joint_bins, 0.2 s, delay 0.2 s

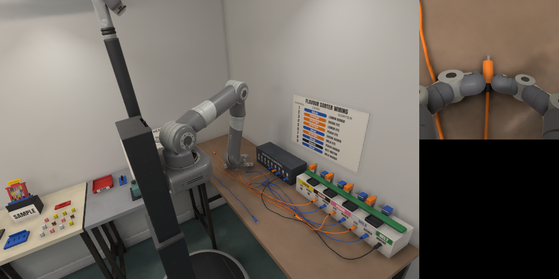R joints -16 72 8 116 -10 -60 79, 509 321 11, 43 60 -67, 88 -43 17, 5, tips 0 -16 158, 30 95 176, 0 12 160, -30 112 167. Torso joints 924. Base. Camera -148 -779 882, 36 82 -45, 88 -46 -14

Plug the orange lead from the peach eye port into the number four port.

126 123 126 132 129 128 130 0 128 128 128 128 128 128 128 128 128 128 128 128 128 128 128 128
